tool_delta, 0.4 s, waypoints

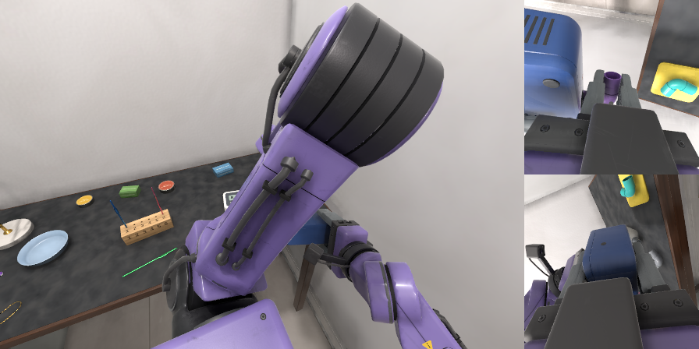R 141 417 325, -20 42 89, -7 90 -44, 54. L 102 453 385, 34 91 -24, -19 32 93, 21. Camera 587, 0 63 78, 100 0 0

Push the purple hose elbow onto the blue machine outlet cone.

R499501509500500500490 L501513502498501499479
